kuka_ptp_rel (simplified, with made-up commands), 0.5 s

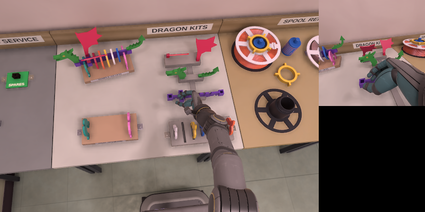R joints 10 19 -3 118 104 25 -59, 560 1 105, 30 66 -68, 86 -49 -10, 16, tips 13 25 105, 17 54 106, 4 54 105. Torso joints 503. Base. Camera 213 139 981, 35 -6 -93, -11 -99 3

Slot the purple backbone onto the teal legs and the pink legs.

PTP_REL {A1 10.01, A2 21.65, A3 -3.06, A4 -28.47, A5 -18.72, A6 25.82, A7 2.24}
GRIP(16.4)
